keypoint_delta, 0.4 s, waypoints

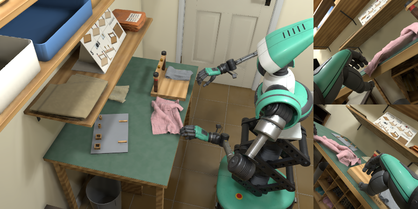R 297 1192 1501, -55 81 -17, -78 -58 -24, 30, tips 15 24 124, 21 69 125, 4 69 125, -13 69 122, -28 71 109. L 167 1284 1152, -84 52 14, 51 85 -10, 50, tips 15 -14 125, 21 -79 125, 4 -80 125, -12 -80 121, -27 -82 109. Base. Camera 1286, 0 67 74, 100 0 0

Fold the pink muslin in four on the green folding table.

R500500500504503501497498499t500500500m500500500r500500500l499501501 L483500505492492500499498499t500500500i500500500m500500500r500500500l500501500 B500500500
